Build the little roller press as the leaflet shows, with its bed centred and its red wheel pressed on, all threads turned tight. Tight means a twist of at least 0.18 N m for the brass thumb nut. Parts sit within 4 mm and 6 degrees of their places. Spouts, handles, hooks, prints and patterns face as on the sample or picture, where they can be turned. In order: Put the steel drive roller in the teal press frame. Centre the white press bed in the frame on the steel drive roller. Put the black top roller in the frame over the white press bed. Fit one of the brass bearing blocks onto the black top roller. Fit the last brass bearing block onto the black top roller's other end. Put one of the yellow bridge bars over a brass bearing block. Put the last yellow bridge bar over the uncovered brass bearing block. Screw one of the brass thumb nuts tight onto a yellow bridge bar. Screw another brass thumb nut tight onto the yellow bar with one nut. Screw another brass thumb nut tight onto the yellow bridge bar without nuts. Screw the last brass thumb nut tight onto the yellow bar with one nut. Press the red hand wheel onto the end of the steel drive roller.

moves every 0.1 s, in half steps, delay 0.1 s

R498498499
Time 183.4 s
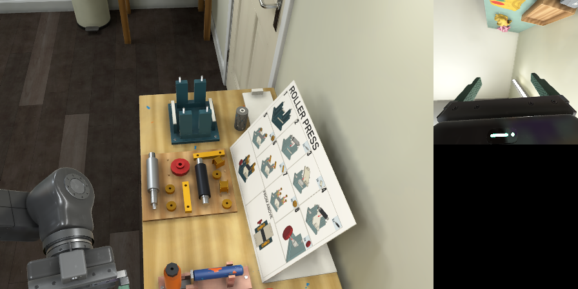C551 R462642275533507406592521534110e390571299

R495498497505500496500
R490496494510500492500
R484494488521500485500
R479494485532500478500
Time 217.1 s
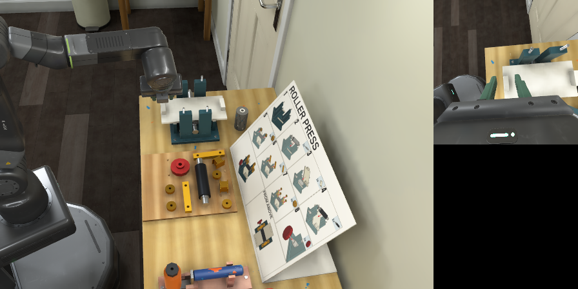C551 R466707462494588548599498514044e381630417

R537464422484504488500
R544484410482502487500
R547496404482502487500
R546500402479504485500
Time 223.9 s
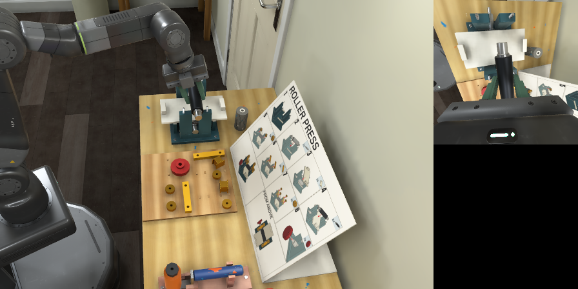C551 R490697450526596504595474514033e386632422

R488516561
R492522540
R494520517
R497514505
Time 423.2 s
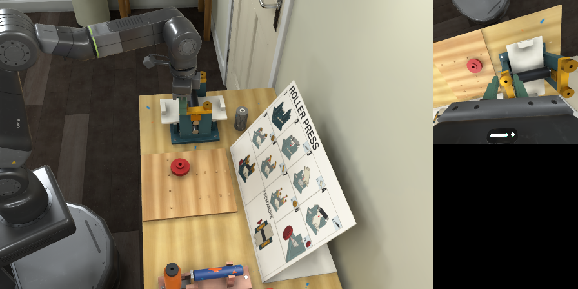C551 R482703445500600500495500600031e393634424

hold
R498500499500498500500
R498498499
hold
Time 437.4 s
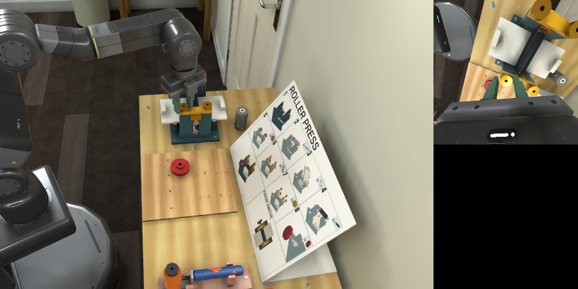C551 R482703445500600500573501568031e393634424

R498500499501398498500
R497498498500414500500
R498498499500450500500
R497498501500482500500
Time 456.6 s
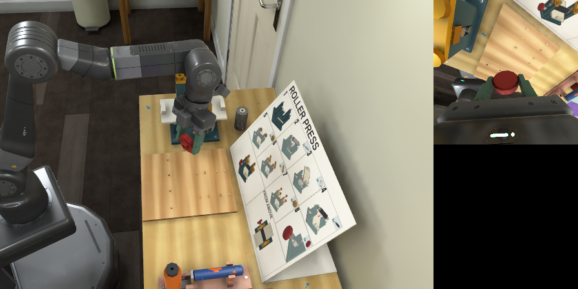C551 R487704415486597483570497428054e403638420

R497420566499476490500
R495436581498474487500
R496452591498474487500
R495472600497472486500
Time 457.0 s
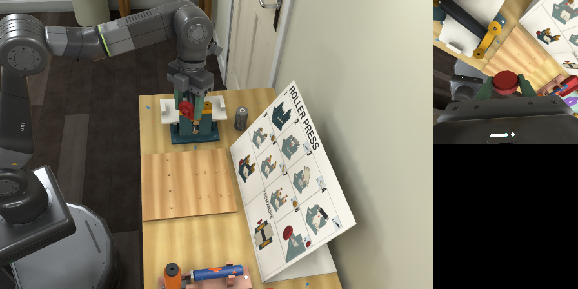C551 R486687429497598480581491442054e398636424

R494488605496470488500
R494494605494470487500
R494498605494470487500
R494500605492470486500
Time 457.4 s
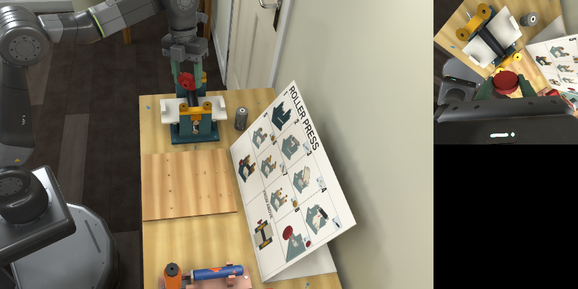C551 R486683454513597477591479463054e394636433

R494504605492470486500
R494516602491472488500
R495532596490474489500
R496550587492476490500
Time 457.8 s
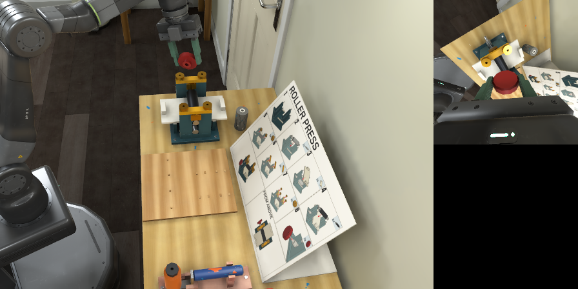C551 R485685474525593475594470483054e393638440

R496566575492478490500
R498582557491480492500
R499592544493482493500
R500590535493484493500
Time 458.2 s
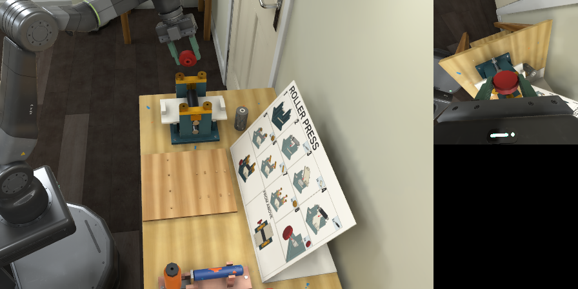C551 R484699491536589473593463501054e393641448

R497586528494486494500
R497578520495490497500
R499566509
R498556499
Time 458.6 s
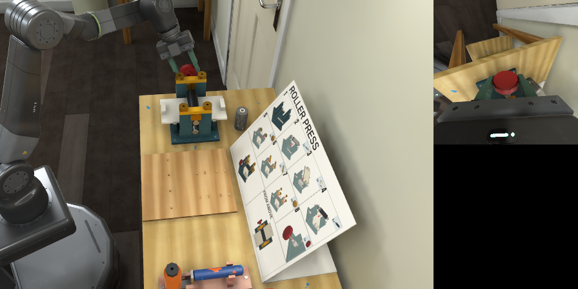C551 R484720498542586473591460513054e395645455

R498546492
R501530487
R502512485
R501502487
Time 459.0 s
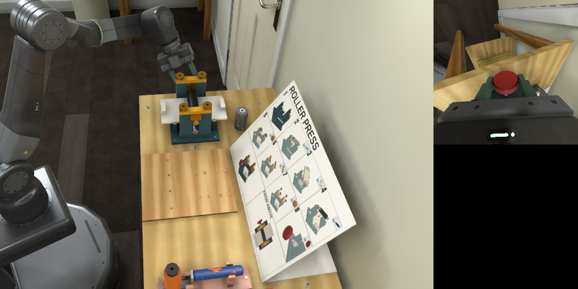C551 R484728497542587473591460513054e396646455

hold
hold
R498498499
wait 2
R499498497
hold
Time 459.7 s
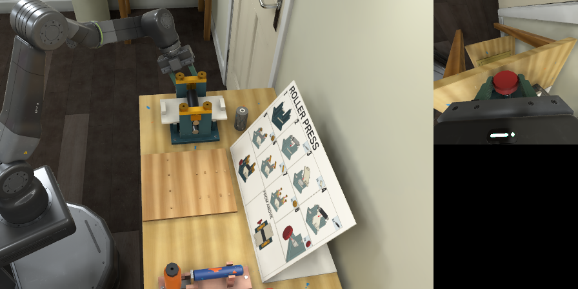C551 R485729495542587473591460513054e396645455

hold
R499498497
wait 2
R500498493
R501498487
R501498487
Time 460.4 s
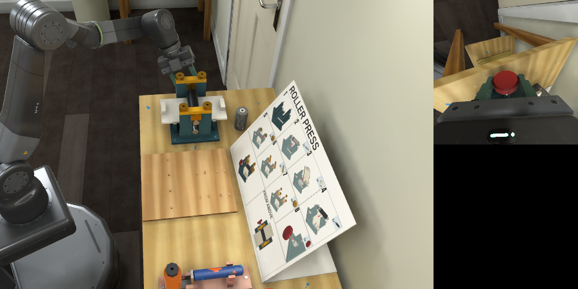C551 R485729494542587473591460513054e396645454

R500498488
R499496490
R500496488
R501498487
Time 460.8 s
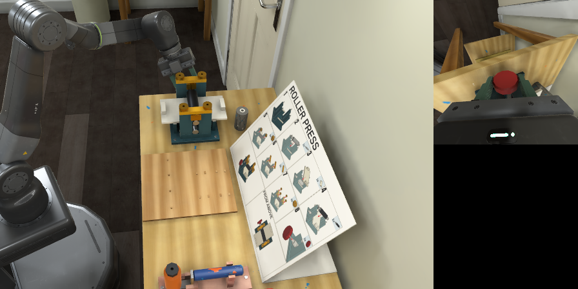C551 R485729492542587473591460513054e395644453

R501498484
R501498484
R501498487
R500498488
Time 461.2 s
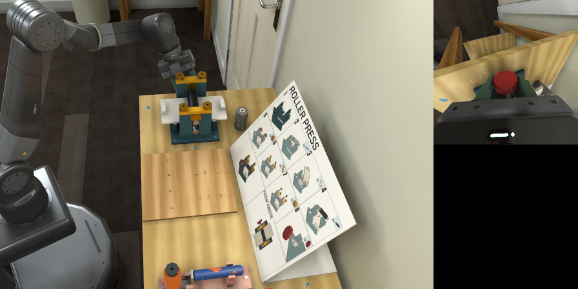C551 R485729489542587473591460513054e395643451

R500498488
R501498487
R501498484
hold
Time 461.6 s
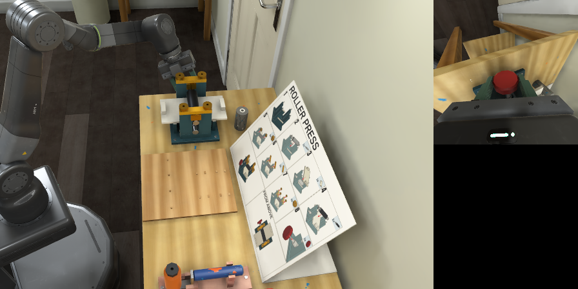C551 R486729489542587473591460513054e395643451

hold
R500498488
R500498493
R500498496
R498498499
R499498502
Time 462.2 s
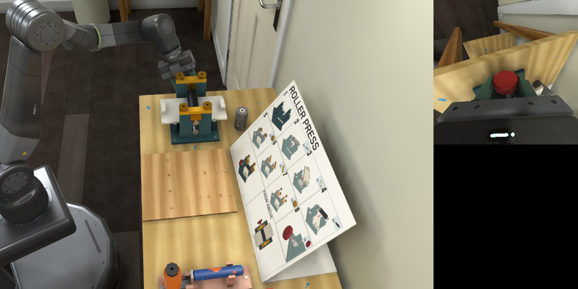C551 R486729489542587473591460513054e395643451

R498498503
hold
hold
hold
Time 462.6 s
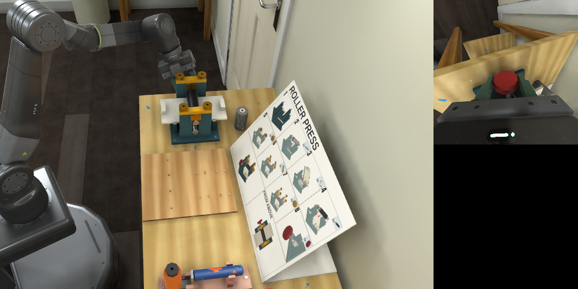C551 R486729489542587473591460513054e395644451

R498498499498500499516
hold
hold
hold
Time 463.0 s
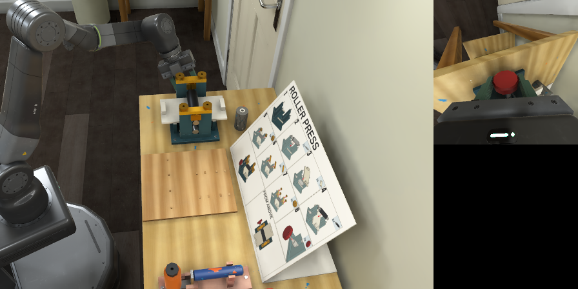C551 R486729489542586473591460513054e395644451

hold
hold
R498496499
R493484503
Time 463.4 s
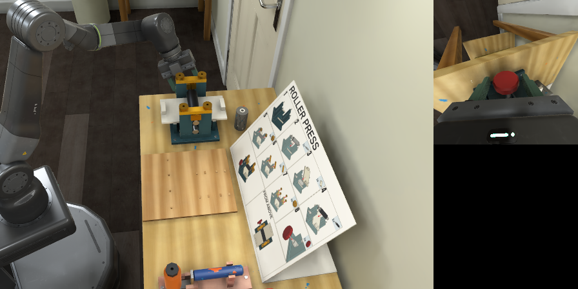C551 R485729489542586473591460513070e395644452

R486468508
R478454512
R475442513
R477428511
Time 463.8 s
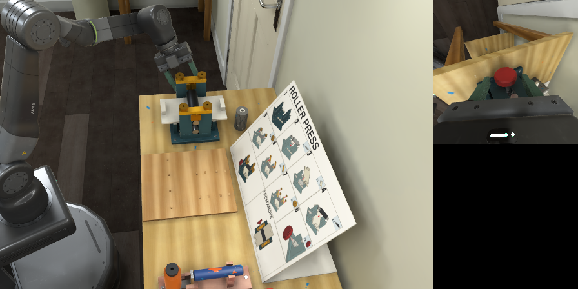C551 R482720492543586473590459513070e391642450

R479422511
R483426508
R487440506
R493458503
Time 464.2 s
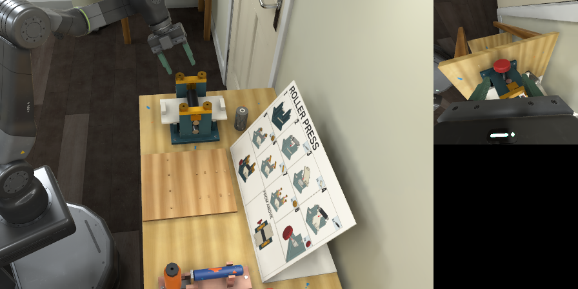C551 R478706494543586473590459513070e388640448

R496474502
R498488499
hold
hold
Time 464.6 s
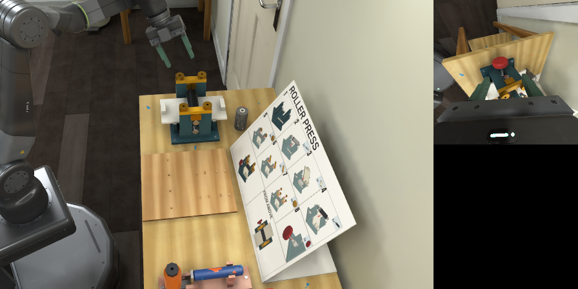C551 R478701495542586473591460513070e387639448

hold
R498498499
hold
hold
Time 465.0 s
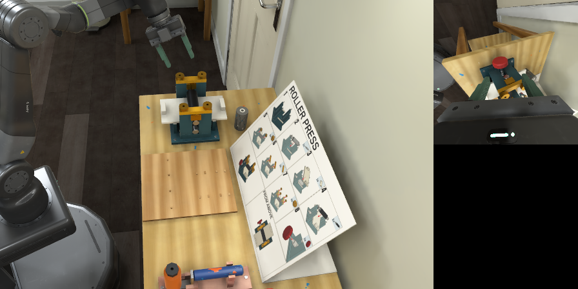C551 R478701495542586473591460513070e387639448

hold
hold
hold
hold
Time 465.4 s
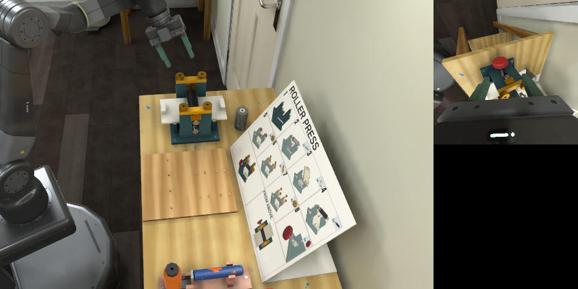C551 R478701495542586473591460513070e387639448

done
